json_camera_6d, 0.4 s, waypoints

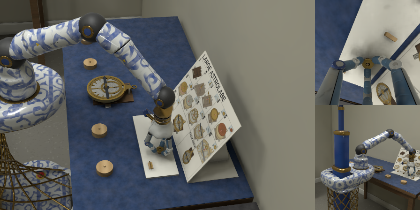R 9 162 1668, -5 75 66, 98 -8 18, 24, tips 0 -19 147, 18 11 146, -17 10 146. Base. Camera 1266, 6 -74 -67
{"arm": {"position": [0.009, 0.162, 1.668], "rotation": [-0.186, -0.661, 0.727, 0.981, -0.084, 0.175], "gripper": 0.024, "thumb": [0.000, -0.019, 0.147], "index": [0.018, 0.011, 0.146], "middle": [-0.017, 0.010, 0.146]}, "base": [0.000, 0.000, 0.000]}

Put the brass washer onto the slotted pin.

{"arm": {"position": [0.010, 0.136, 1.646], "rotation": [-0.187, -0.661, 0.727, 0.981, -0.084, 0.175], "gripper": 0.010, "thumb": [0.000, -0.016, 0.146], "index": [0.014, 0.009, 0.145], "middle": [-0.014, 0.008, 0.145]}, "base": [0.000, 0.000, 0.000]}
